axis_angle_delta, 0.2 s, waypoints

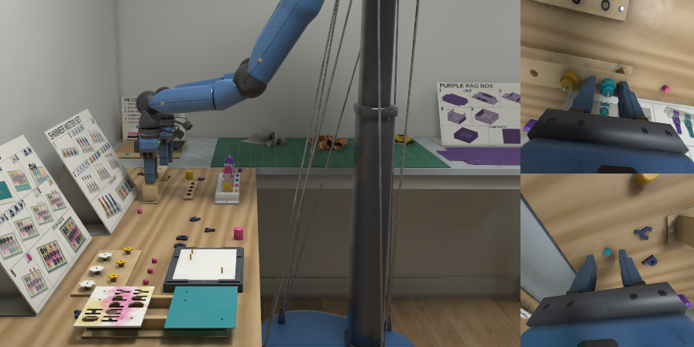R 565 -262 46, 0 0 -100, 17 99 0, 40. L 563 79 70, 0 0 -100, 0 100 0, 40. Base. Camera 250 1959 536, -1 -97 -23, -100 1 1

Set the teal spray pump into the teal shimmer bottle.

right position: 0.0 0.0 0.0
left position: 0.0 0.0 0.0; gripper: 2.0
base: 0.0 0.0 0.0
